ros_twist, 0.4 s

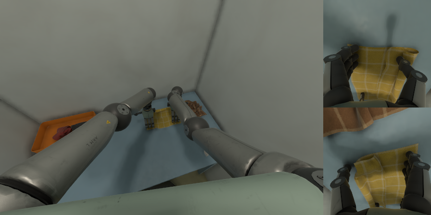R 665 -171 816, -1 2 -100, -100 -3 1, 126, tips 0 -74 145, 23 74 147, 0 73 146, -23 72 146. L 619 31 817, -2 2 -100, 100 10 -1, 92, tips 0 57 144, 23 -50 147, 0 -53 146, -23 -56 147. Base. Head -7 52. Camera 130 -10 1590, 61 -7 -79, -12 -99 0

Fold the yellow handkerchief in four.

right_twist: {linear: {x: 0.003, y: 0.000, z: 0.001}, angular: {x: 0.00, y: 0.00, z: 0.00}}
right_gripper: {position: 0.126}
right_thumb: {thumb_x: 0.000, thumb_y: 0.000, thumb_z: 0.000}
right_index: {index_x: 0.000, index_y: 0.000, index_z: 0.000}
right_middle: {middle_x: 0.000, middle_y: 0.003, middle_z: 0.000}
right_ring: {ring_x: 0.000, ring_y: 0.003, ring_z: 0.000}
left_twist: {linear: {x: 0.005, y: -0.001, z: 0.000}, angular: {x: 0.00, y: 0.00, z: 0.00}}
left_gripper: {position: 0.122}
left_thumb: {thumb_x: 0.000, thumb_y: 0.043, thumb_z: -0.006}
left_index: {index_x: 0.000, index_y: -0.033, index_z: 0.000}
left_middle: {middle_x: 0.000, middle_y: -0.026, middle_z: 0.001}
left_ring: {ring_x: 0.000, ring_y: -0.044, ring_z: -0.005}
cmd_vel: {linear: {x: 0.000, y: 0.000}, angular: {z: 0.000}}
head: {pan: 0.00, tilt: 0.00}
